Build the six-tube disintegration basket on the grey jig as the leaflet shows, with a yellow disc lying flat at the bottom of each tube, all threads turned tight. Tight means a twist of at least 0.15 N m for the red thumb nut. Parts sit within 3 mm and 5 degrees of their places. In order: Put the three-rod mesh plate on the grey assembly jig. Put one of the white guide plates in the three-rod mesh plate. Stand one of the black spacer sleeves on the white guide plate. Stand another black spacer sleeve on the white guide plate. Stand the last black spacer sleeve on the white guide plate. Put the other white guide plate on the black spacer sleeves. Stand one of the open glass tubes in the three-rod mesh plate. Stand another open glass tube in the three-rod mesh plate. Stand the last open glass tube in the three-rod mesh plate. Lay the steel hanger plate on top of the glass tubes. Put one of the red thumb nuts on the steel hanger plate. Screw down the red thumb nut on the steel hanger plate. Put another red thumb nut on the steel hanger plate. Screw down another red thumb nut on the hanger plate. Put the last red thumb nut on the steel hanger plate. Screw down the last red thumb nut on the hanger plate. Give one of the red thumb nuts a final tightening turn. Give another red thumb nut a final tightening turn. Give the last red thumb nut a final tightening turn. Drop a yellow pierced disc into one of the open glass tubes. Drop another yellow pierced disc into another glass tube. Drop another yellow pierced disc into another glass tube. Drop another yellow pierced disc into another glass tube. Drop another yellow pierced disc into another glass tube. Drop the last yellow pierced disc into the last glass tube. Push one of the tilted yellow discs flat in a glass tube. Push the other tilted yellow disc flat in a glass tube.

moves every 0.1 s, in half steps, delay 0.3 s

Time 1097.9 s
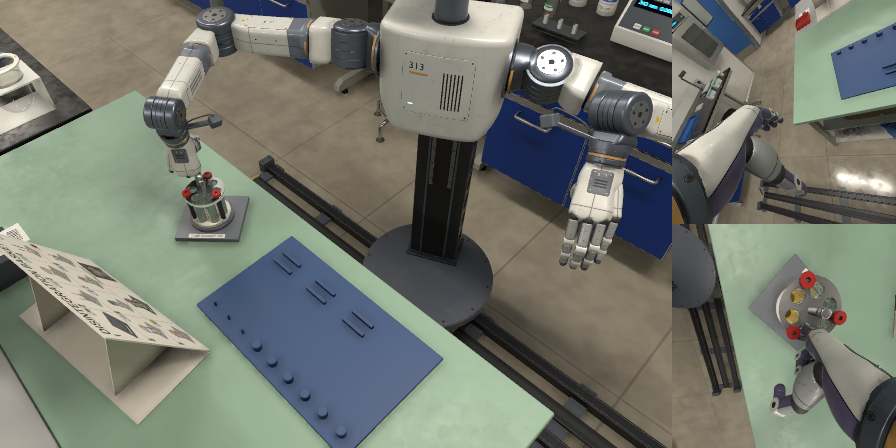C548 R401725512499563577500577437058t515517607i525639602m505541564r490538559l479538554e416670569 L591690407500600500538500593096t515512623i521395624m504393625r487394622l472395602e671678454

Ri501501499
Ri500501499
Ri500501498
Ri500502497
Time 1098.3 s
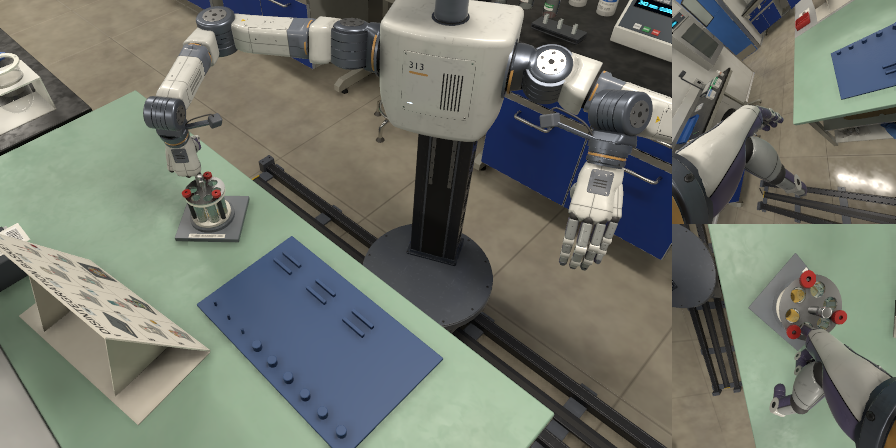C548 R400725512499563577500577437059t515517607i526640601m505541564r490538559l479538554e416670569 L591690407500600500538500593096t515512623i521395624m504393625r487394622l472395602e671678454

Ri500501498
Ri499500501
Ri499497504
Ri499497504
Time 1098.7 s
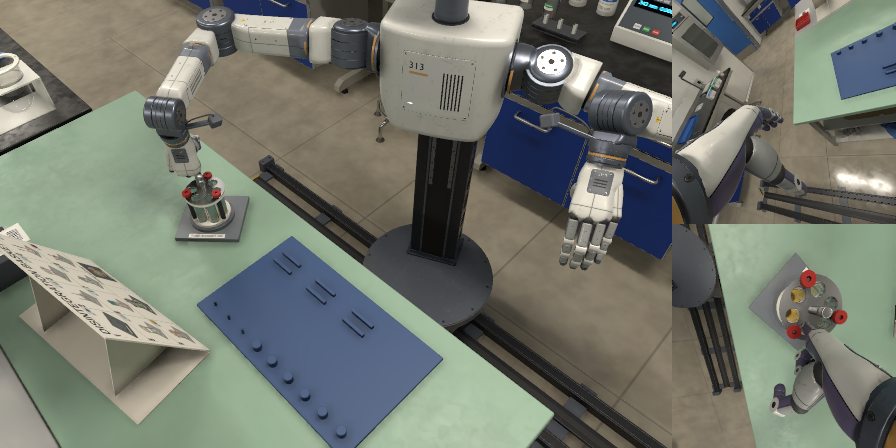C548 R400725512499563577500577437059t515517607i526642598m505541564r490538559l479538554e416670569 L591690407500600500538500593096t515512623i521395624m504393625r487394622l472395602e671678454

Ri500494506
hold
Ri501499501
Ri501500500
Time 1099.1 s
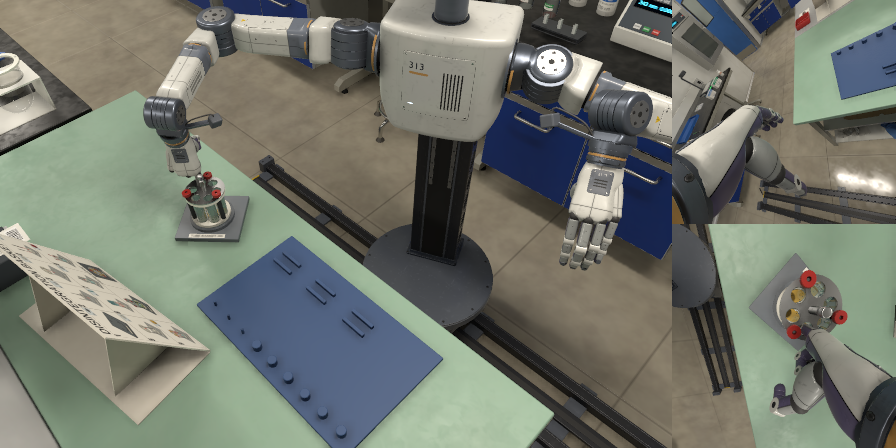C548 R401725512499563577500577437059t515517607i525640601m505541564r490538559l479538554e416670569 L591690407500600500538500593096t515512623i521395624m504393625r487394622l472395602e671678454

R498500502i501501498
R498498502i501503496
R500496500
R500498500498500500500i499501499
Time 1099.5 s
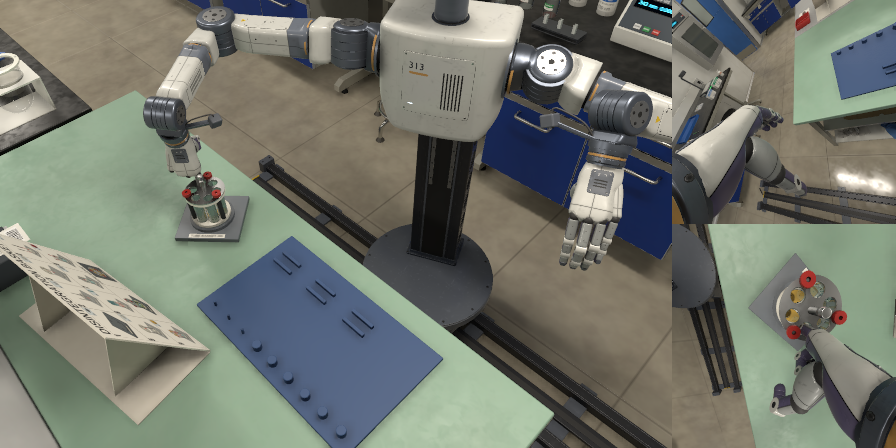C548 R400725512499563577500577437058t515517607i526640601m505541564r490538559l479538554e416670569 L591690407500600500538500593096t515512623i521395624m504393625r487394622l472395602e672678454

R500504502486500499500i499499502
R498512504478500499500i499497504
R498514504478500499500
R500512502484498499500i500499501
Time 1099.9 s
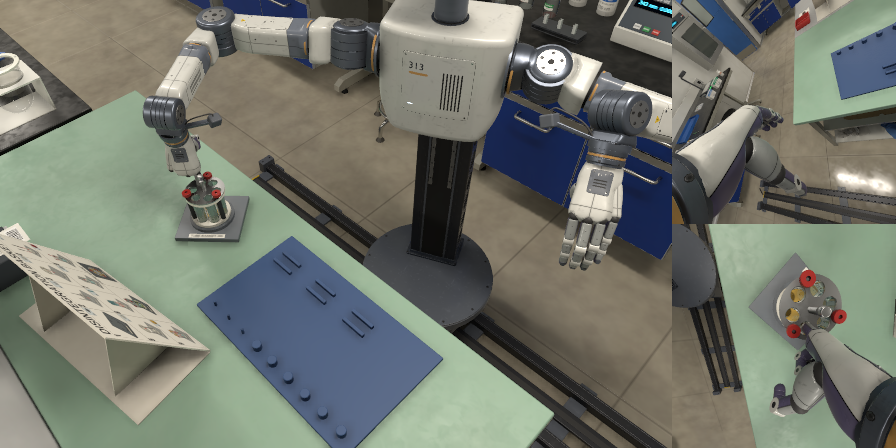C548 R400725512499564577500577436060t515517607i526642598m505541564r490538559l479538554e416670569 L591690407500600500538500593096t515512623i521395624m504393625r487394622l472395602e671678454

Ri500502497
R500504500498500500500i500503496
Ri500501498
Ri500500501
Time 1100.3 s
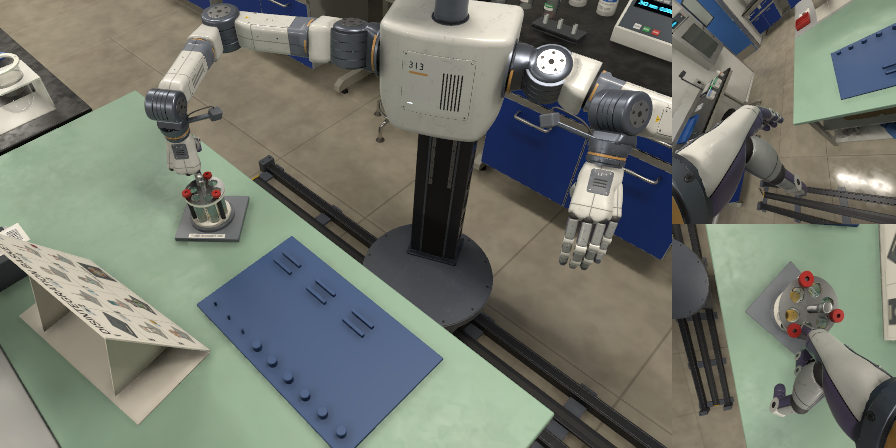C548 R400728513499573568501568427058t515517607i526640601m505541564r490538559l479538554e418672575 L591690407500600500538500593096t515512623i521395624m504393625r487394622l472395602e671678454

Ri500499502
hold
Ri500499501
Ri501503496
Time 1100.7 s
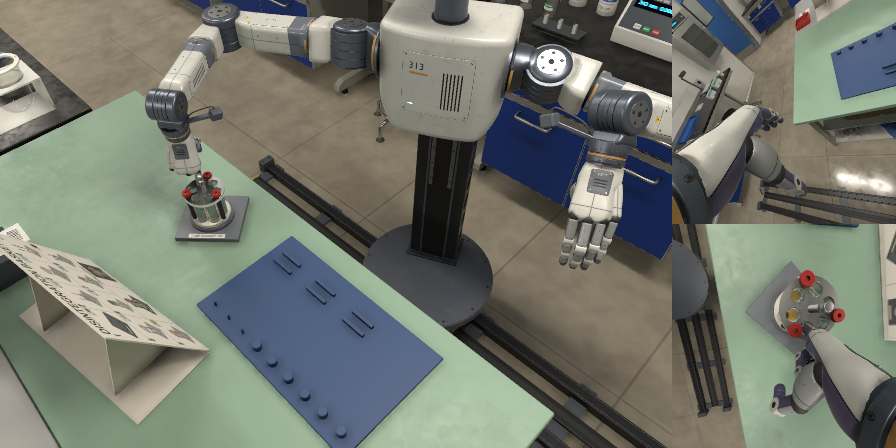C548 R400728513499573568501568427059t515517607i526641599m505541564r490538559l479538554e419672576 L591690407500600500538500593096t515512623i521395624m504393625r487394622l472395602e671678454

Ri501503496
hold
Ri500503496
hold
R500502500i499503496
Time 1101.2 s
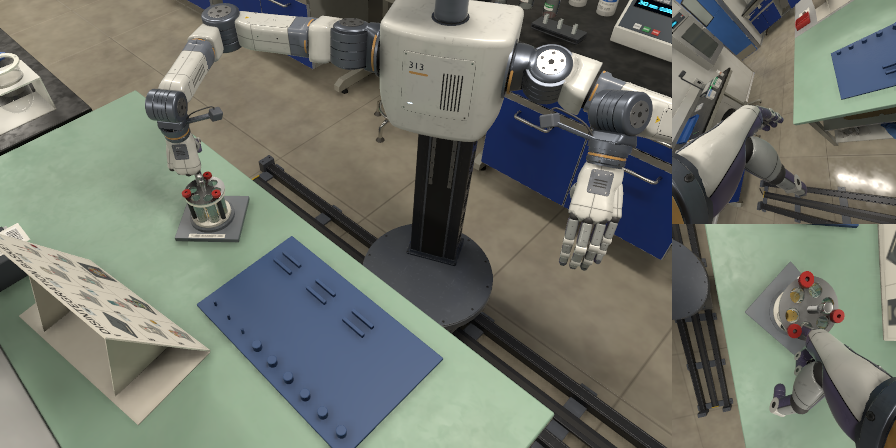C548 R400728512499573568501568427059t515517607i526641600m505541564r490538559l479538554e418672576 L591690407500600500538500593096t515512623i521395624m504393625r487394622l472395602e672678454

R500504500
R500506500i499503496
R500506500502500500500
R500506502508500500500
R500508502510500500500i501503496
R498502500500500500500i502503496
R498502500i501502498
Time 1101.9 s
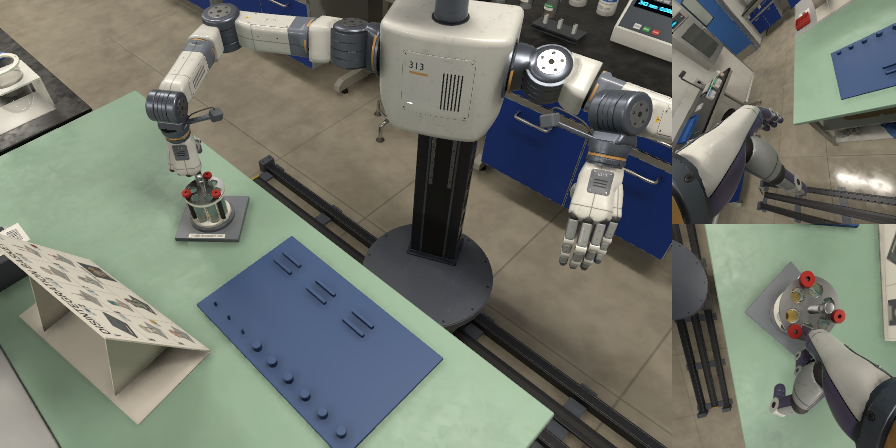C548 R400728512499573568501568427059t515517607i525641600m505541564r490538559l479538554e418672575 L591690407500600500538500593096t515512623i521395624m504393625r487394622l472395602e671678454

hold
R500502500502500500500
hold
hold
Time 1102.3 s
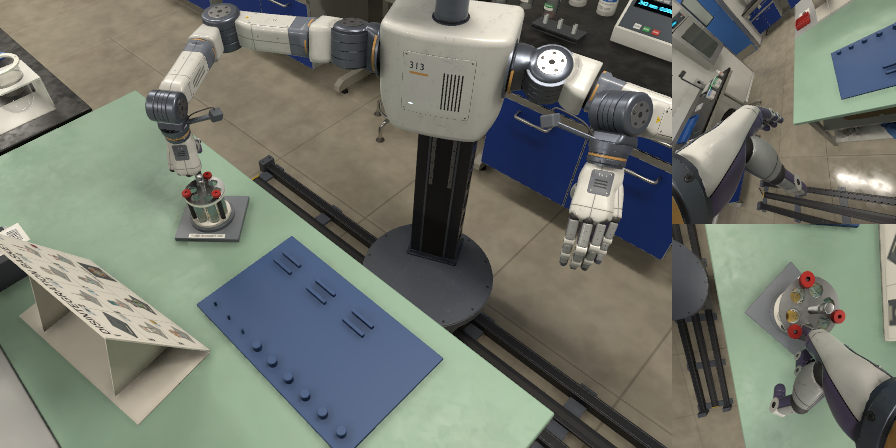C548 R400728512499574568501568426059t515517607i526642599m505541564r490538559l479538554e418672575 L591690407500600500538500593096t515512623i521395624m504393625r487394622l472395602e671678454

Ri500502498
Ri501502498
hold
hold
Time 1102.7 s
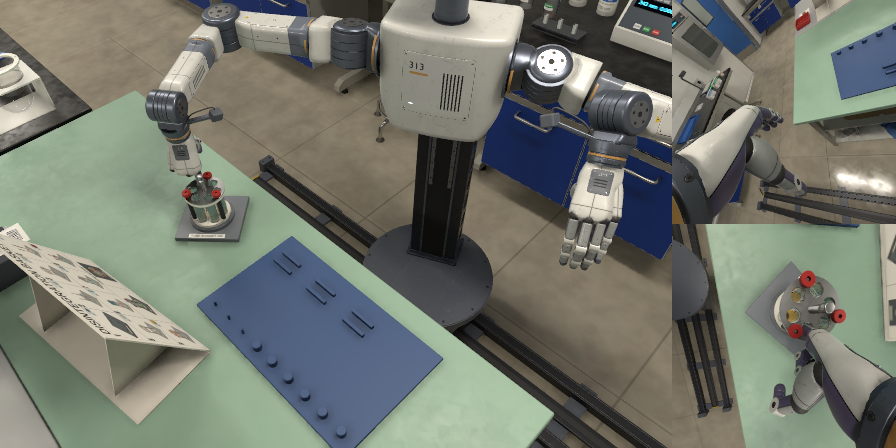C548 R400728512499573568501568427060t515517607i526642599m505541564r490538559l479538554e418672575 L591690407500600500538500593096t515512623i521395624m504393625r487394622l472395602e671678454

hold
hold
Ri501502498
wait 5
Ri501502498
hold
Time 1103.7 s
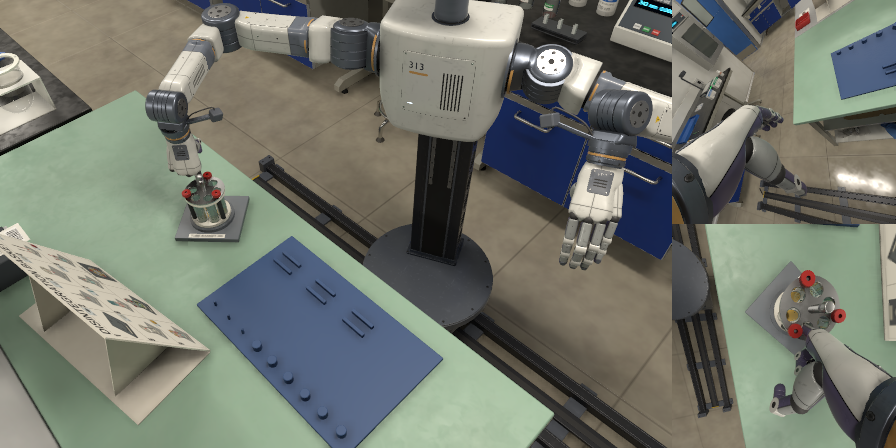C548 R400728512499573568501568427060t515517607i527642599m505541564r490538559l479538554e418672575 L591690407500600500538500593096t515512623i521395624m504393625r487394622l472395602e671678454

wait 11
R500500498
R500494500506502500500
R500488500510502502500i501502498
R500484500
R500480500
R500474500502500500500
R500466500504500500500
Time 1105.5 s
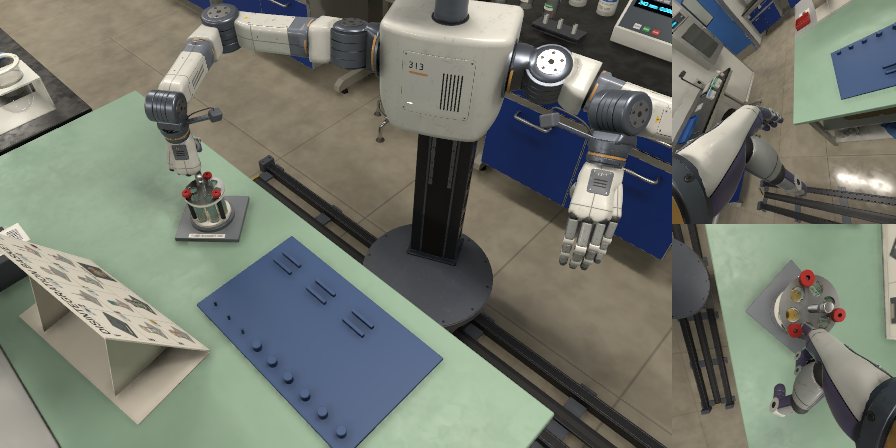C548 R400727513500571570500570429060t515517607i528644597m505541564r490538559l479538554e418672574 L591690407500600500538500593096t515512623i521395624m504393625r487394622l472395602e671678454

R500460498
R500454496506500500500
R500450498506500500500
R500446498506500500500
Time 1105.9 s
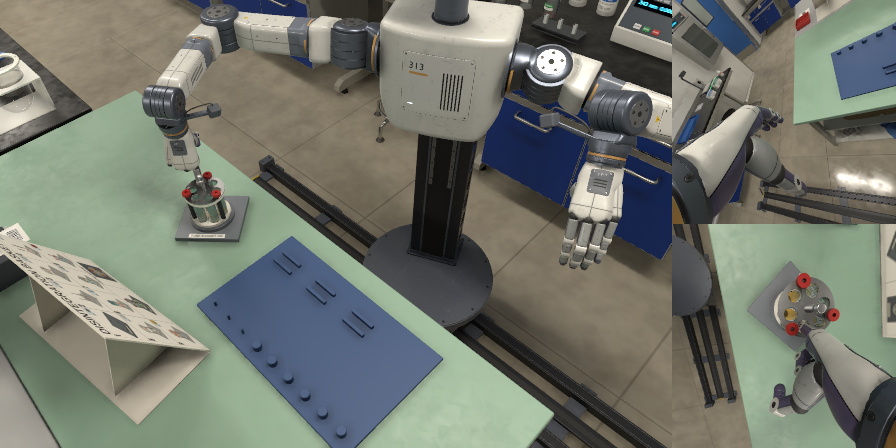C548 R400722513499570572500572430060t515517607i528643597m505541564r490538559l479538554e418671573 L591690407500600500538500593096t515512623i521395624m504393625r487394622l472395602e671678454

R500450500
R498454500
R488464496
R476474489
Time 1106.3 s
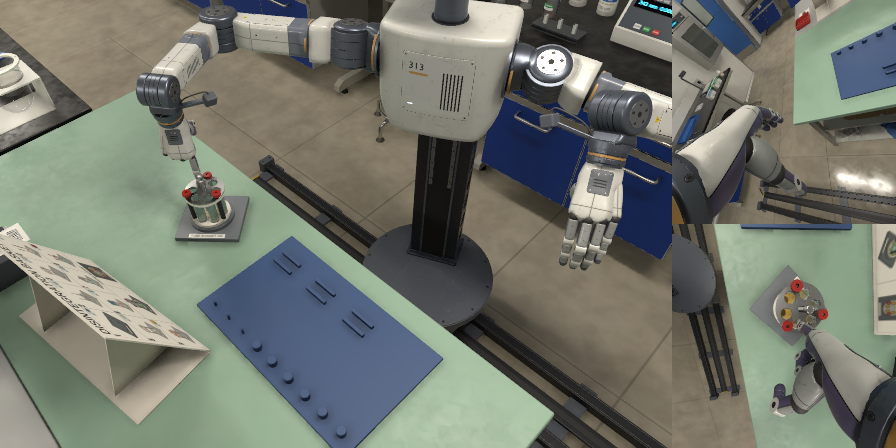C548 R400713512499567574500574433060t515517607i528643597m505541564r490538559l479538554e417670571 L591690407500600500538500593096t515512623i521395624m504393625r487394622l472395602e671678454

R461486479
R451492472
R447500470
R451504474
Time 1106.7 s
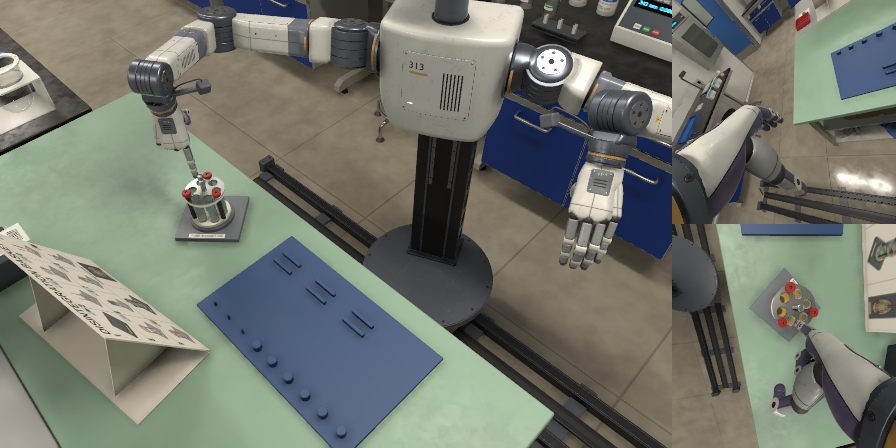C548 R398705512500567574500574433060t515517607i528643597m505541564r490538559l479538554e416669569 L591690407500600500538500593096t515512623i521395624m504393625r487394622l472395602e671678454

R461506479
R471506485
R484506491
hold
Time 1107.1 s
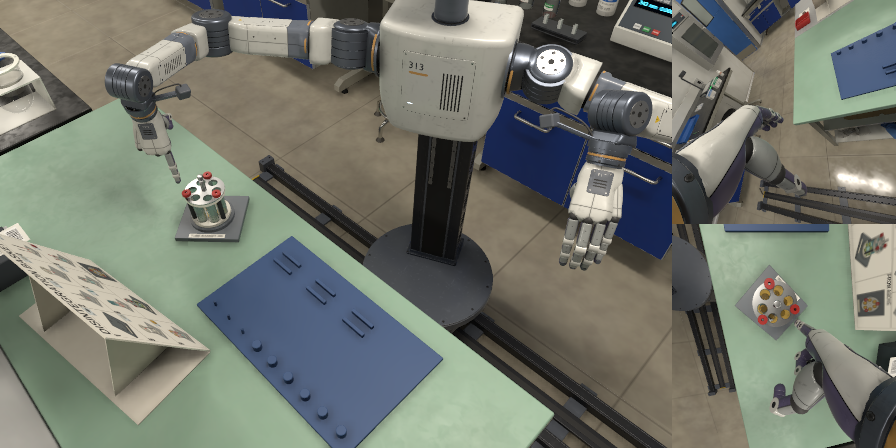C548 R389705506500567575500575433060t515517607i528643597m505541564r490538559l479538554e415667561 L591690407500600500538500593096t515512623i521395624m504393625r487394622l472395602e671678454

R500500500
hold
hold
hold
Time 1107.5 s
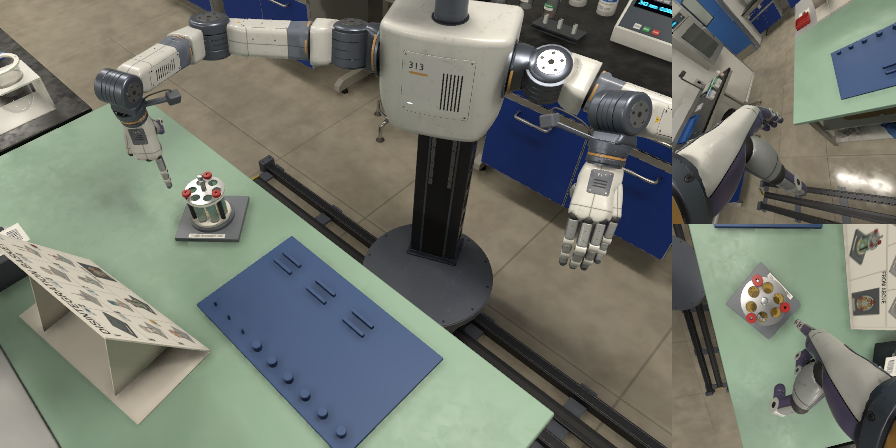C548 R385706504500567575500575433060t515517607i528643597m505541564r490538559l479538554e414667557 L591690407500600500538500593096t515512623i521395624m504393625r487394622l472395602e671678454

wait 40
R508498506500496500500
R516496509500492500500
R527494517500488500500
R535492523500486500500
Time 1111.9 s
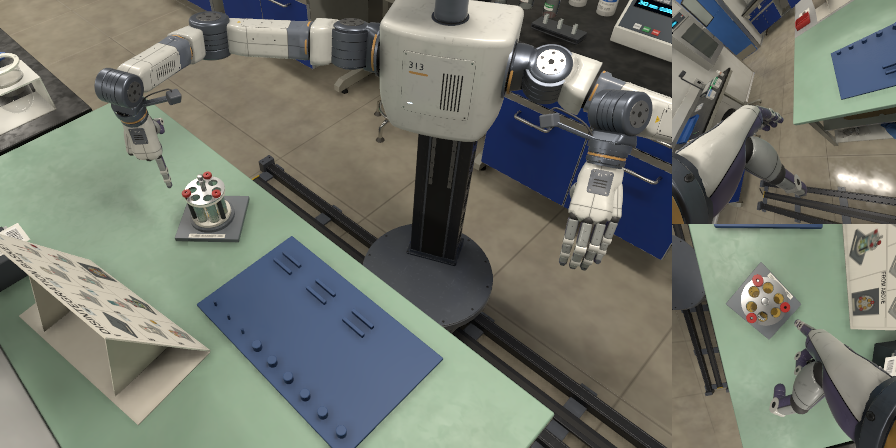C548 R385705504499567574500574433060t515517607i528643597m505541564r490538559l479538554e414667557 L591690407500600500538500593096t515512623i521395624m504393625r487394622l472395602e671678454

R541496527500484500500
R541500527500484500500
R535504523500486498500
R527506517500490498500
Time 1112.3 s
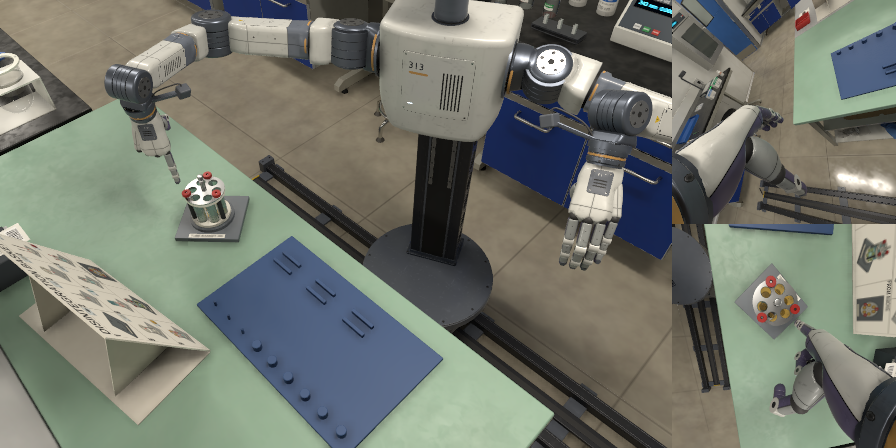C548 R389704507494567574505574433060t515517607i528643597m505541564r490538559l479538554e415667562 L591690407500600500538500593096t515512623i521395624m504393625r487394622l472395602e671678454

R518510509500494498500
R510514506500496500500
R504516502
R500516500
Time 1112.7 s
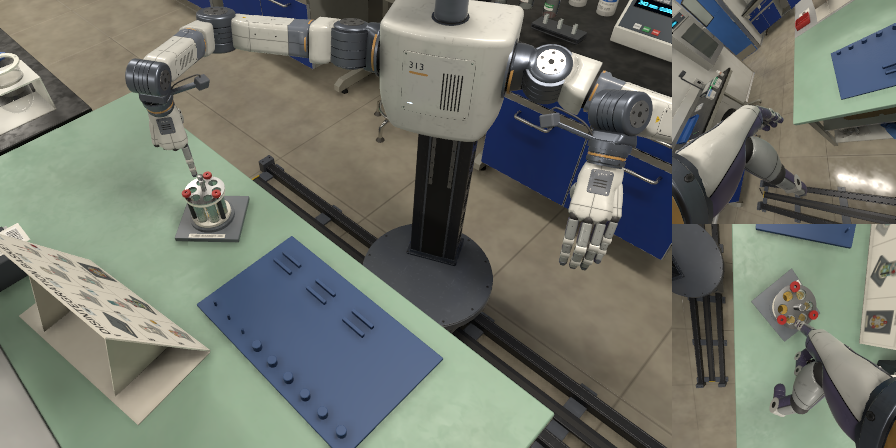C548 R396705512487567573511574434060t515517607i528643597m505541564r490538559l479538554e416669568 L591690407500600500538500593096t515512623i521395624m504393625r487394622l472395602e671678454

R500510500
hold
hold
R500500500
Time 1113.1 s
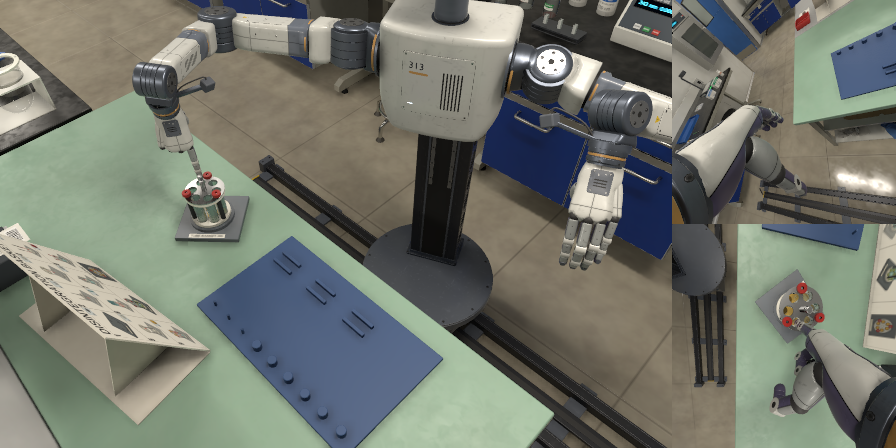C548 R397708512486567573513574434060t515517607i528643597m505541564r490538559l479538554e417669570 L591690407500600500538500593096t515512623i521395624m504393625r487394622l472395602e671678454

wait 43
Ri499504495
hold
Ri499502497
Ri500499501
Ri500498502
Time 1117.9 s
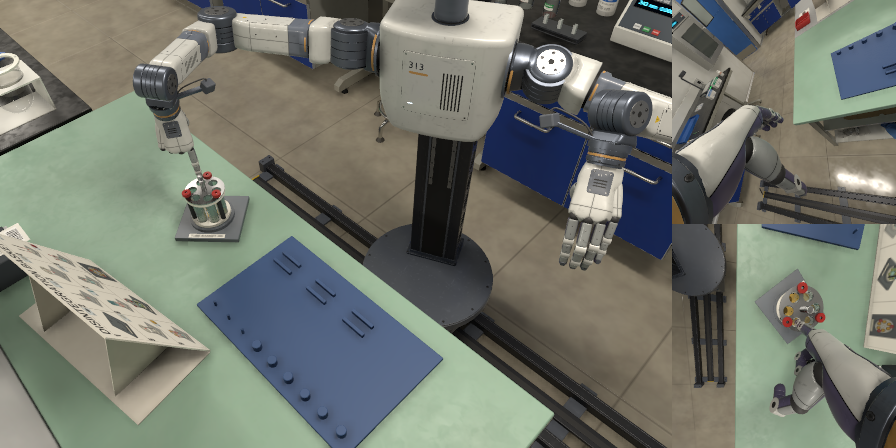C548 R397708512486567573513574434061t515517607i528644596m505541564r490538559l479538554e417670570 L591690407500600500538500593096t515512623i521395624m504393625r487394622l472395602e671678454

Ri500497503
Ri500498502
hold
hold
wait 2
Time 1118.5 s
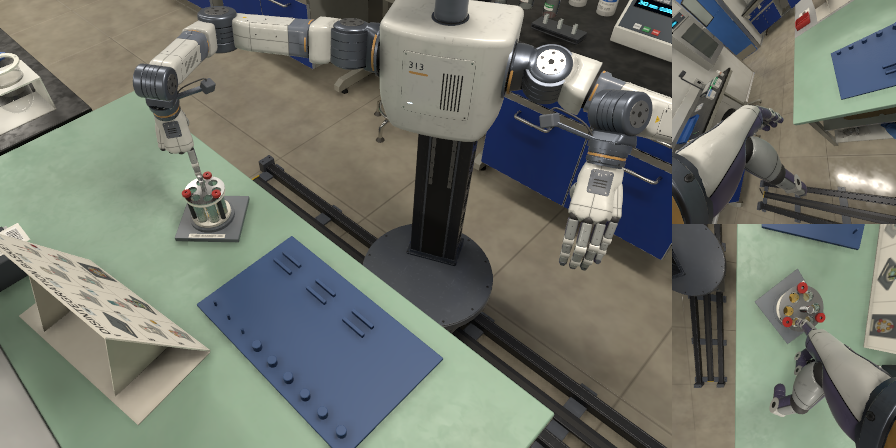C548 R397708512486567573513574434060t515517607i527643597m505541564r490538559l479538554e417670570 L591690407500600500538500593096t515512623i521395624m504393625r487394622l472395602e671678454

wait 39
R498504500
R498508500
R498512500500502500500
R500512500
R500512500
R500512500
R500512500
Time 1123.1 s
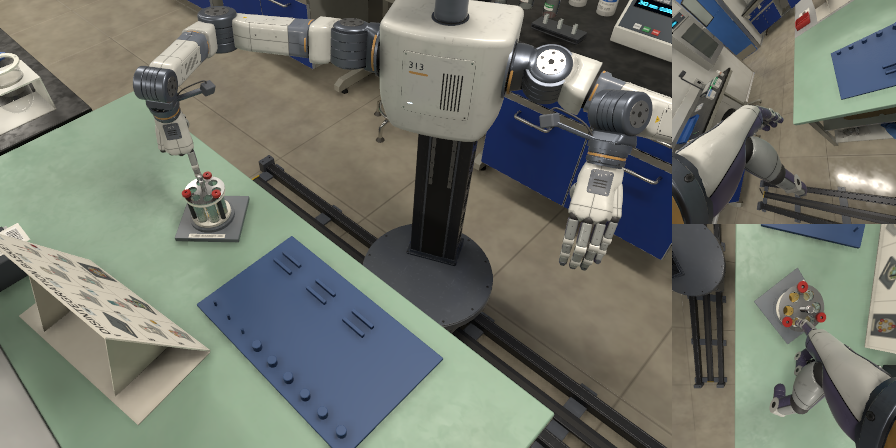C548 R397710512486567573512574434060t515517607i527643597m505541564r490538559l479538554e417670570 L591690407500600500538500593096t515512623i521395624m504393625r487394622l472395602e671678454

R500514500
R500514500
R500512500
R500512500
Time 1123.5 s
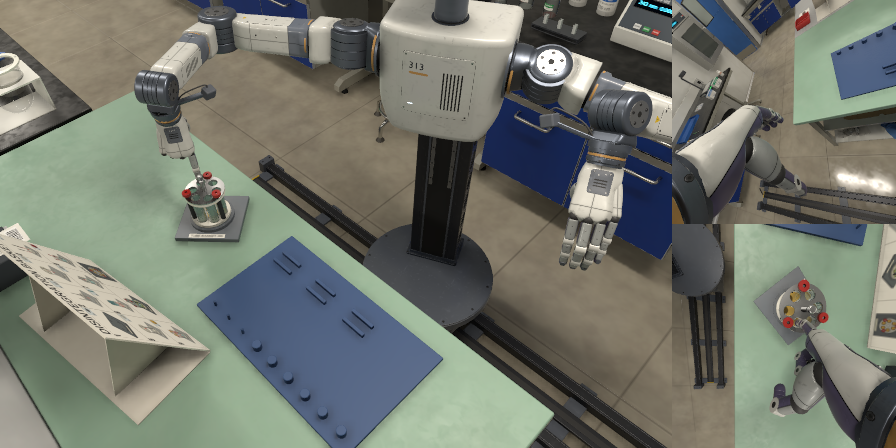C548 R397712512486567573512574434060t515517607i527643597m505541564r490538559l479538554e417670570 L591690407500600500538500593096t515512623i521395624m504393625r487394622l472395602e671678454

R500512500
R500514500
R500512500
R500512500
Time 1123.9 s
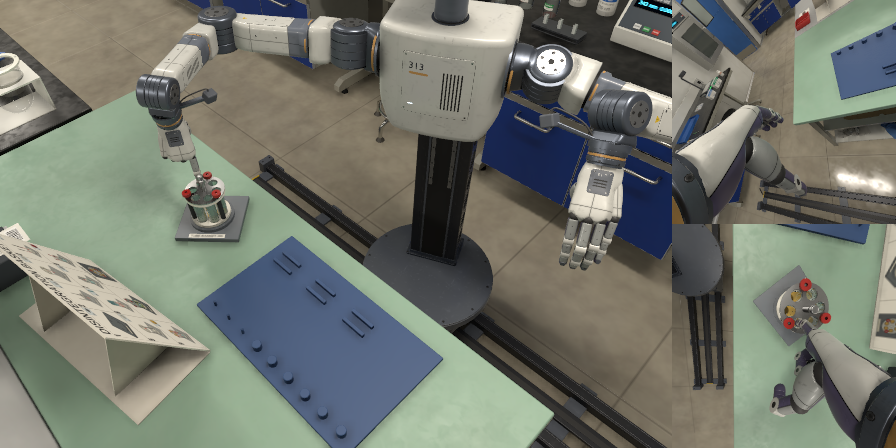C548 R397715512486567573512574434060t515517607i527643597m505541564r490538559l479538554e417670570 L591690407500600500538500593096t515512623i521395624m504393625r487394622l472395602e671678454

R500512500
R500514500
R500514500
R500514500
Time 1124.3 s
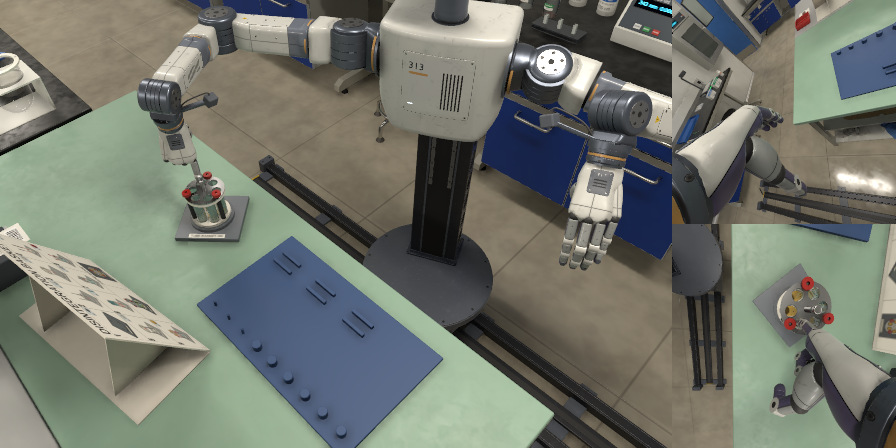C548 R397717512486567573512574434060t515517607i527643597m505541564r490538559l479538554e417670571 L591690407500600500538500593096t515512623i521395624m504393625r487394622l472395602e671678454

R500512500
R500512500
R500512500
R500512500
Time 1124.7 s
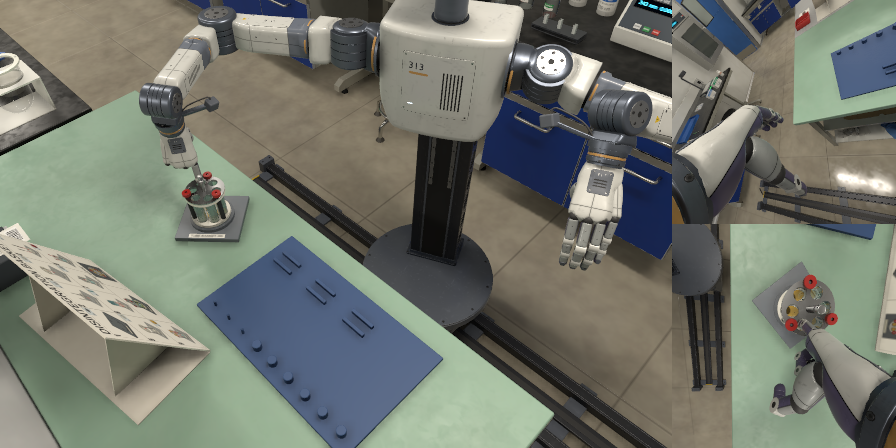C548 R397720512486567573512574434060t515517607i527643597m505541564r490538559l479538554e417671571 L591690407500600500538500593096t515512623i521395624m504393625r487394622l472395602e671678454

R500512500
R500512500498500498500
R500512500
R500510500496500498500
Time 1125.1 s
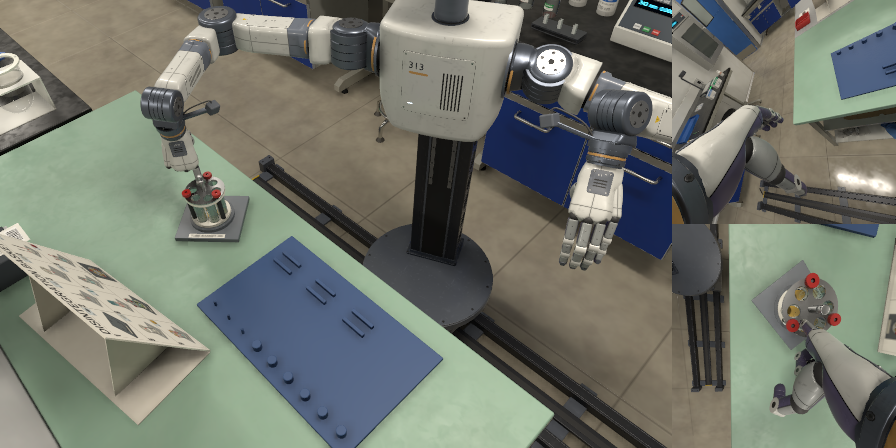C548 R397722512486567573512574434060t515517607i527643597m505541564r490538559l479538554e417671571 L591690407500600500538500593096t515512623i521395624m504393625r487394622l472395602e671678454

R500510500496500500500
R500510500494500500500
R500512500
R500510500
